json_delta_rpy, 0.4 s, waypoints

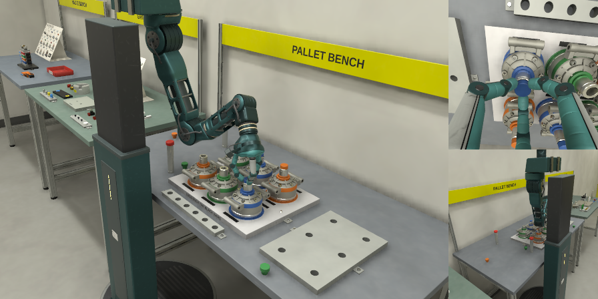R 129 -406 126, 0 -1 -100, 44 90 -1, 22, tips 0 -19 151, 15 9 151, -18 10 151. Base. Camera -703 -1253 764, 59 69 -41, 77 -64 2

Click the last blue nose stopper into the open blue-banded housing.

{"arm": {"position": {"x": 0.2, "y": 1.5, "z": 3.4}, "rotation": {"roll": 0.5, "pitch": -0.1, "yaw": 0.0}, "grip": 0.18, "thumb": {"thumb_x": 0.0, "thumb_y": -3.0, "thumb_z": 0.4}, "index": {"index_x": 3.2, "index_y": 1.7, "index_z": 0.3}, "middle": {"middle_x": -1.7, "middle_y": 1.4, "middle_z": 0.2}}}
